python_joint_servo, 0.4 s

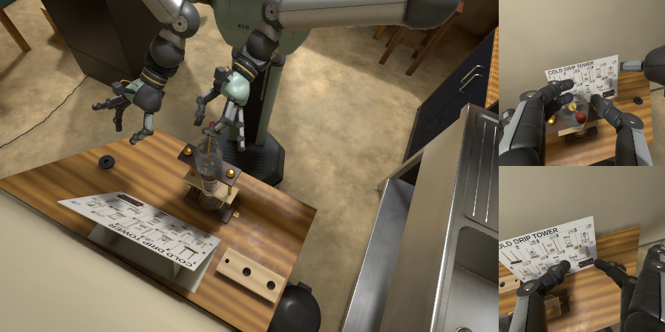R joints 146 27 -139 136 -74 -14 -54, 525 -298 401, 60 -41 -69, -54 -84 3, 36, tips 0 -27 145, 23 99 132, 0 26 146, -23 103 129. L joints 127 15 -103 130 -58 -33 -103, 502 -96 456, 71 -46 -53, -59 -81 -9, 26, tips 0 22 145, 23 -21 147, 0 -21 147, -23 -103 129. Torso joints 792. Base. Camera 900 13 1039, -46 2 -89, -13 99 9
right.servo_j([2.543, 0.472, -2.431, 2.368, -1.290, -0.245, -0.948])
right.gripper.move(0.036)
right.move_thumb(0.000, -0.027, 0.145)
right.move_index(0.023, 0.099, 0.132)
right.move_middle(0.000, 0.026, 0.146)
right.move_ring(-0.023, 0.103, 0.129)
left.servo_j([2.213, 0.262, -1.794, 2.271, -1.019, -0.569, -1.790])
left.gripper.move(0.026)
left.move_thumb(0.000, 0.022, 0.145)
left.move_index(0.023, -0.021, 0.147)
left.move_middle(0.000, -0.021, 0.147)
left.move_ring(-0.023, -0.103, 0.129)
torso.move(0.792)
base.move(0.000, 0.000, 0.000)

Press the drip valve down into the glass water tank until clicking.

right.servo_j([2.544, 0.472, -2.431, 2.369, -1.290, -0.246, -0.947])
right.move_index(0.023, 0.103, 0.128)
right.move_ring(-0.023, 0.102, 0.129)
left.servo_j([2.175, 0.240, -1.821, 2.267, -1.009, -0.621, -1.793])
left.move_thumb(0.000, 0.023, 0.145)
